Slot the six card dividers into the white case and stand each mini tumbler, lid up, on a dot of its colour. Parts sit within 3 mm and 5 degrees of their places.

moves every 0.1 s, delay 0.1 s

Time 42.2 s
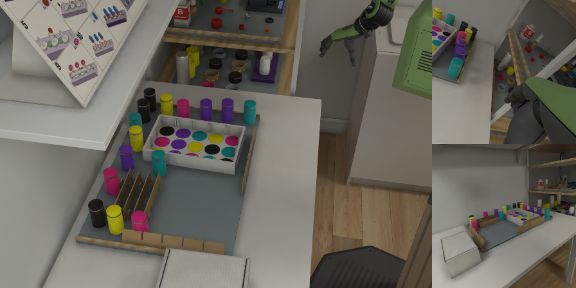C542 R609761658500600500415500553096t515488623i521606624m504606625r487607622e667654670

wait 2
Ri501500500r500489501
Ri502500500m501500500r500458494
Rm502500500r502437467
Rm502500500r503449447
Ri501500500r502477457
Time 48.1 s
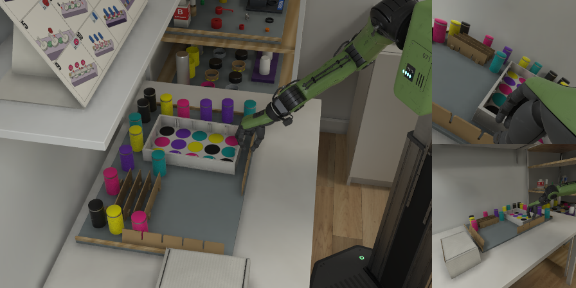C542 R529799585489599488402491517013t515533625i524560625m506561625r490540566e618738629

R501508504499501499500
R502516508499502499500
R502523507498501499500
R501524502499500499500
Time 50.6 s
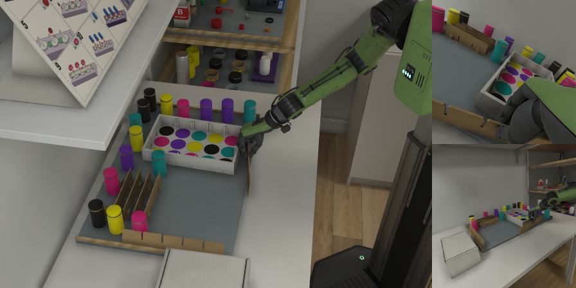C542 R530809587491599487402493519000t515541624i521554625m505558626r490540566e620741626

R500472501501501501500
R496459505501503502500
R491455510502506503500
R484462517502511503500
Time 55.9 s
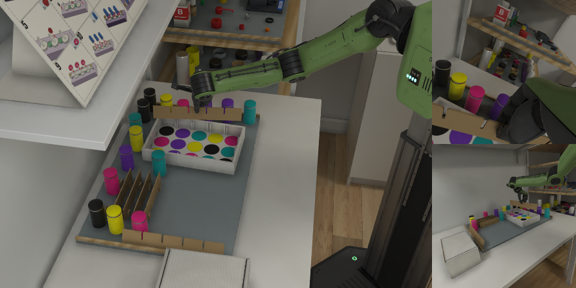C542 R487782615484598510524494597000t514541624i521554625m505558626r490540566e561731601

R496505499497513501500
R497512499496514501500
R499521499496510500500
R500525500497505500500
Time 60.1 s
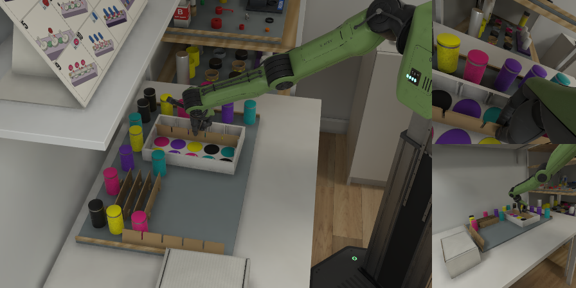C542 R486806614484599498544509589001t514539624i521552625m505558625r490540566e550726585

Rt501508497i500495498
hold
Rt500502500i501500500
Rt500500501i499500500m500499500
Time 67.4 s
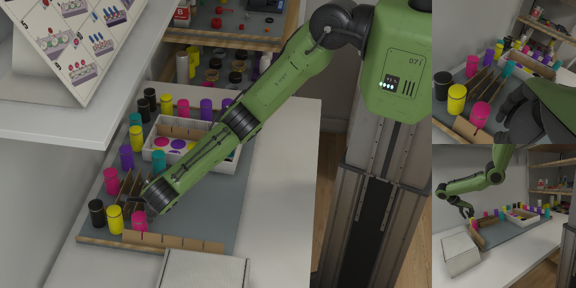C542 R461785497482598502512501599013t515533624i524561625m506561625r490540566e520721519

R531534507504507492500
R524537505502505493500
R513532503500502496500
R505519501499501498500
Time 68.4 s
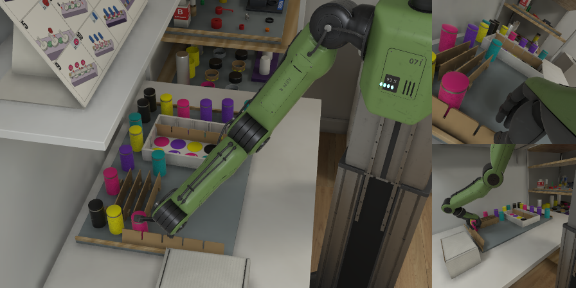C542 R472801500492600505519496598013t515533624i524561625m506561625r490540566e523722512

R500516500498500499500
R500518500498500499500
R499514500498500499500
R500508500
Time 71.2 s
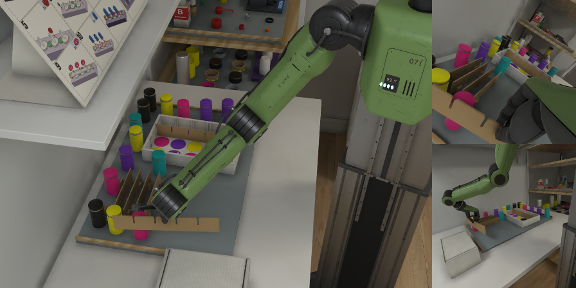C542 R466790503491599505500495600000t515539624i520554625m504553625r490540566e522722522

R485486511501481498500
R487487510502481498500
R490488508502483498500
R492490506502486498500
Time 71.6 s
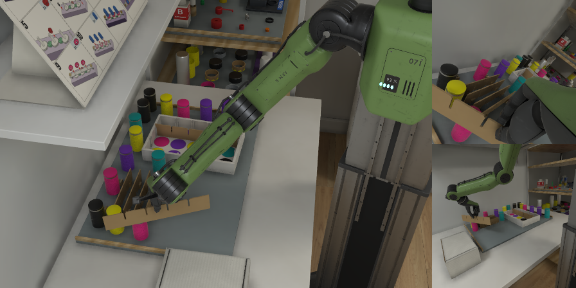C542 R460784508493600505473493596000t515539624i520554625m504553625r490540566e521720532

R495494503501492499500
hold
hold
hold
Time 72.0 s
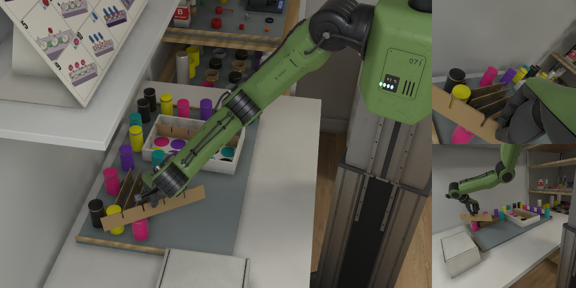C542 R458782509494600506463492593000t515539624i520554625m504553625r490540566e520719536

B500500497
B500500488
B500500475
R500500501 B500500461
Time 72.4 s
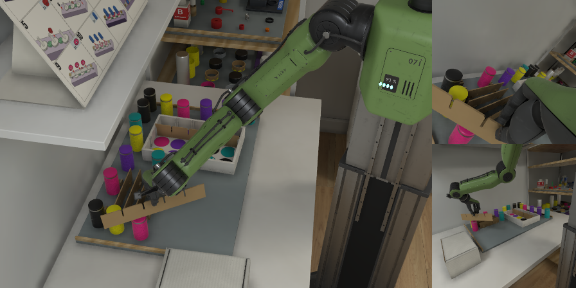C542 R458782514494600506466492594000t515539624i520554625m504553625r490540566e521719539

B500500449
R500500502500500500500 B500500438
B500500431
B500500426
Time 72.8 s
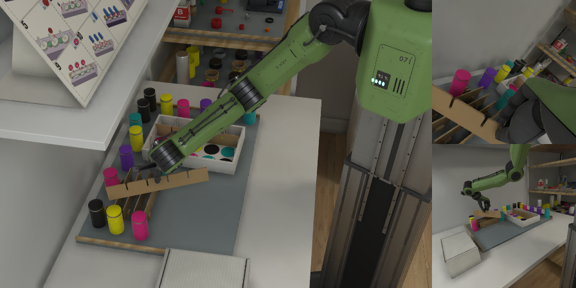C542 R460782537495600507480492598000t515539624i520554625m504553625r490540566e524719550

R501500500 B500500423
B500500422
B500500424
B500500428
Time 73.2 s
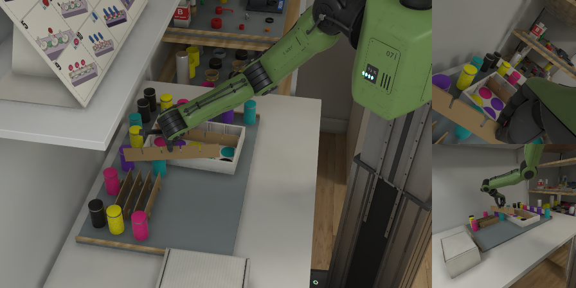C542 R469782571497600508503492600000t515539624i520554625m504553625r490540566e534719569

B500500435
B500500444
R500499499 B500500455
B500500467
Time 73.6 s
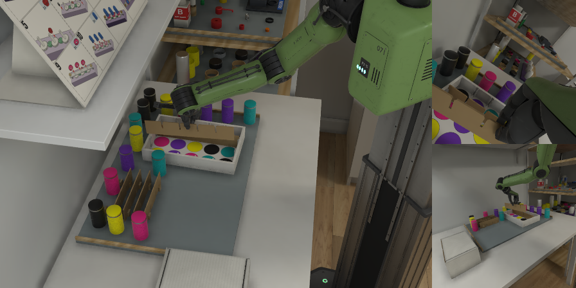C542 R483782598498600508522492597000t515539624i520554625m504553625r490540566e548719585

B500500480
R499499499
hold
hold
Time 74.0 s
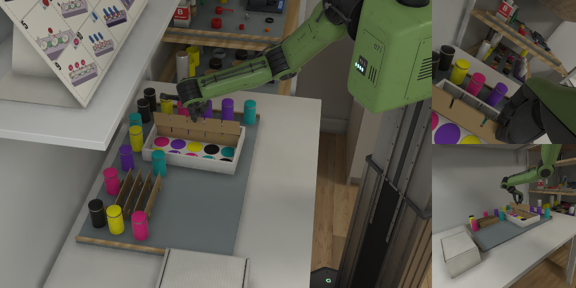C542 R485782603498600508526492596000t515539624i520554625m504553625r490540566e551719588

hold
hold
R506502507502501500500
R513505515504503500500
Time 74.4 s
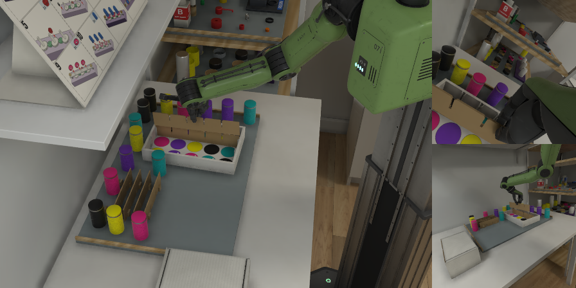C542 R485782603498600509526492596000t515539624i520554625m504553625r490540566e551719587

R519508524505505500500
R522508528506505501500
R522507527506505501500
R518505522505504501500
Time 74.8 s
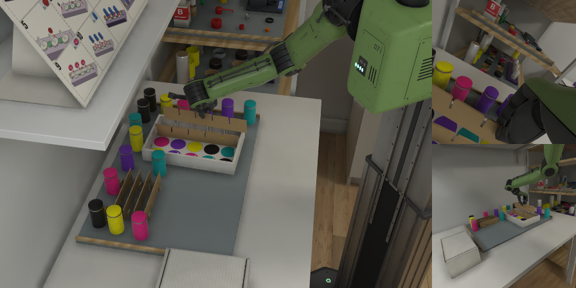C542 R493785613499599517532485594000t515539624i520554625m504553625r490540566e555718591

R510502513503503500500
R504500505
hold
hold
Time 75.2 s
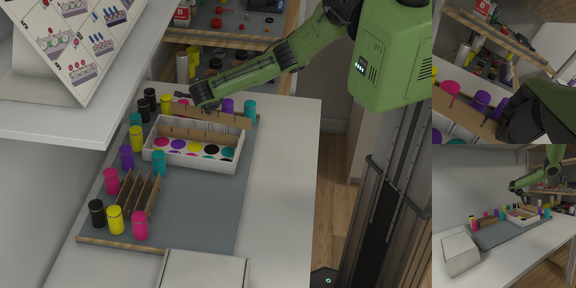C542 R497786618499598520535481592000t515539624i520554625m504553625r490540566e557718594

B500500501
B500500511
B500500529
R499499498 B500500545
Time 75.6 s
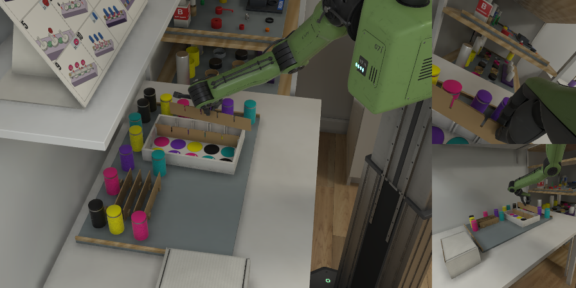C542 R495786616499598520533481592000t515539624i520554625m504553625r490540566e557718594

B500500551
R499499498500499500500 B500500544
B500500527
R501500502
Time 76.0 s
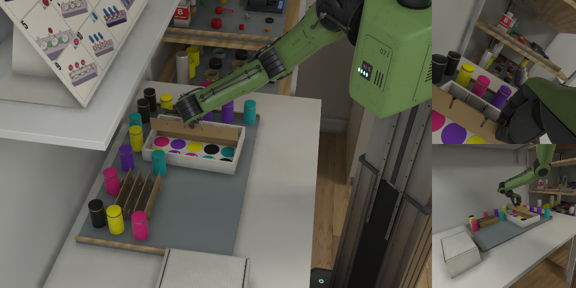C542 R482786597496598520519481596000t515539624i520554625m504553625r490540566e545718584

R502501503
hold
hold
hold
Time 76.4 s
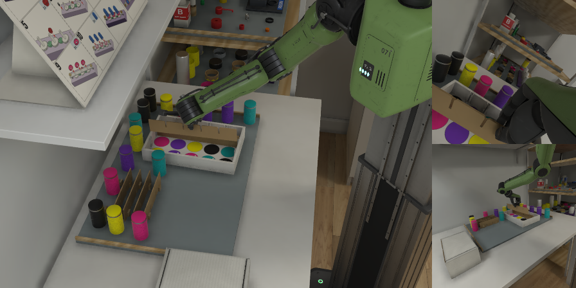C542 R483786599496598520519481596000t515539624i520554625m504553625r490540566e546717584

R500499499500501500500
hold
hold
hold
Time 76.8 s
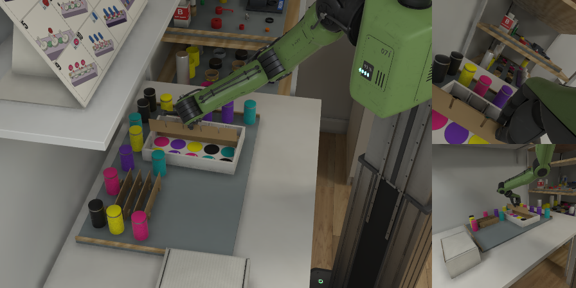C542 R483786599496598520520481596000t515539624i520554625m504553625r490540566e546718584

hold
R500505500
R500510501498500501500
R500512501
R500511501498500501500
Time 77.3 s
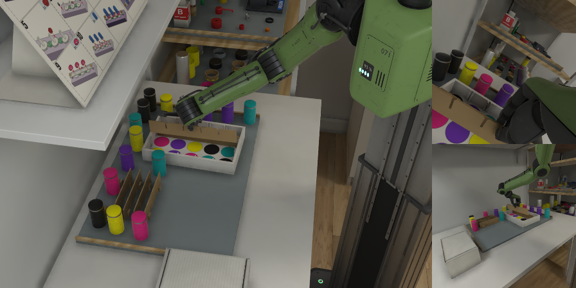C542 R483788599496598519520482596000t515539624i520554625m504553625r490540566e546718584

hold
R500502500
hold
hold
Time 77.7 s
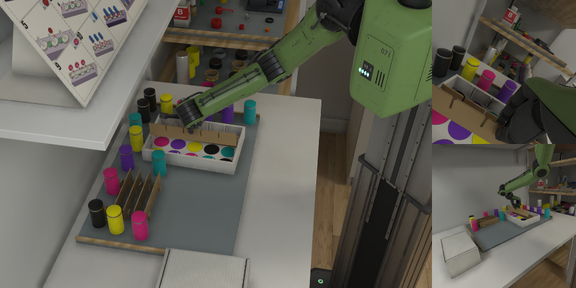C542 R482791599495598517520484597000t515539624i520554625m504553625r490540566e546719583

R500503500499499500500
R500506500
R500507500499500500500
R499506500499500500500
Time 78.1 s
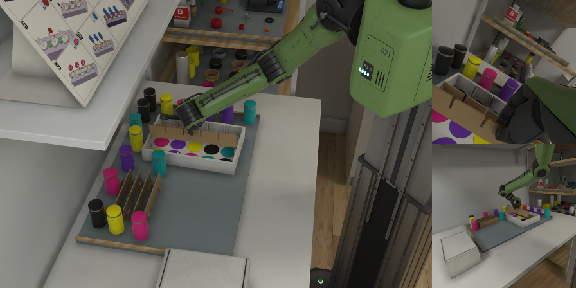C542 R482793599495599516520485597000t515539624i520554625m504553625r490540566e546719582

R499505500
R499503501
R500502501500500501500
R501503500499500503500
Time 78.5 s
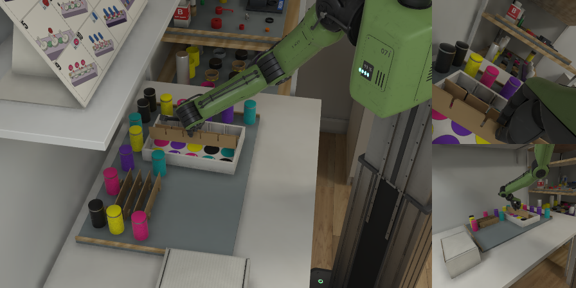C542 R482795599494599515520486597000t515539624i520554625m504553625r490540566e545719581

R502504500
R502503500499500502500
hold
hold
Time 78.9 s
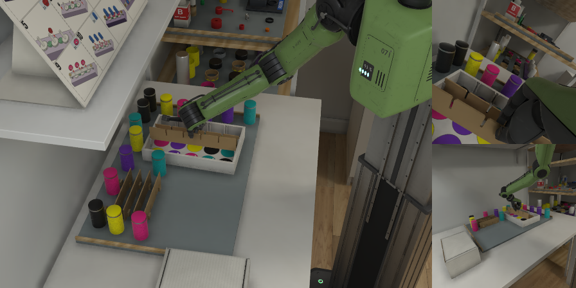C542 R483796599491599514520488597000t515539624i520554625m504553625r490540566e547719582

R500500500
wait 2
R499500500
R497501500
R499504500499501500500
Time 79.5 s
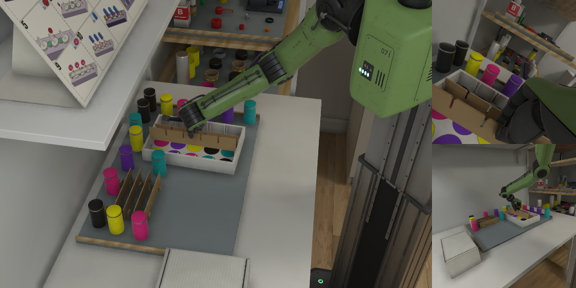C542 R482797600491599514520488597000t514539624i520554625m504553625r490540566e546719582

R501507500
R504506499
R504503499
R503504500
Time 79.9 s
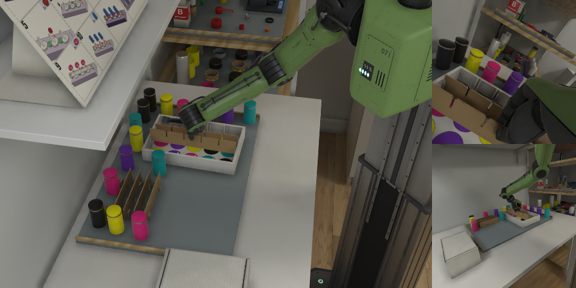C542 R483799599491599513521489597000t514539624i520554625m504553625r490540566e546720581

R502506500499500500500
R501508499
R501508500499500500500
R499506500499500500500
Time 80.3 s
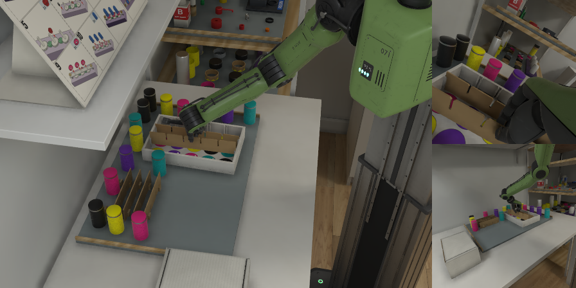C542 R482801599491599511521491597000t515539624i520554625m504553624r490540566e546720580

R498503501
R499504501499500500500
R500507500
R501508500499500500500
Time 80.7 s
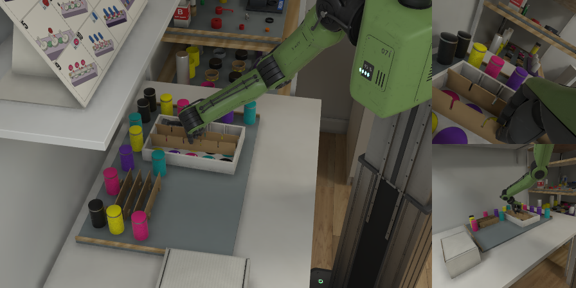C542 R482804600491599510521492597000t514539624i520554625m504553625r490540566e545721578

R501506500499500500500
R501503499
R501501499
hold
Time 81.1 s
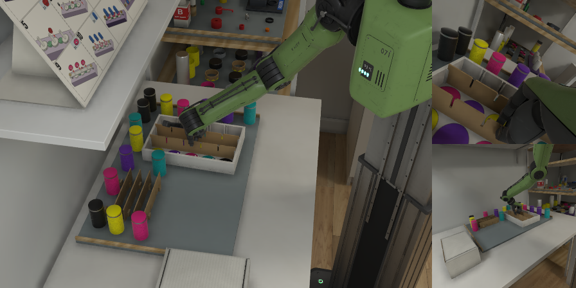C542 R482805600491599509521493598000t514539624i520554625m504553625r490540566e545721577

hold
Rt500502500i500499500m500501501
R500499500t500501500m500501500
Rt500499500i500501500
Rt500498500i500502500m500501500
Rt500497500i499503500m500503500
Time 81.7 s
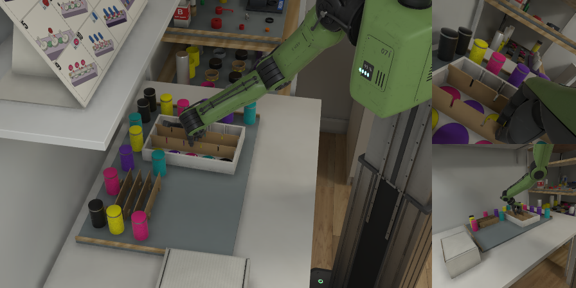C542 R482805599491599509521493598002t514538624i520555625m504555625r490540566e545721578

R500497500500500501500t500496500i499504500m500504500
R500486500502499503500i501504500m500504500
R498474499504498504500i503503500m501503500
R492467492503495503500t501499500
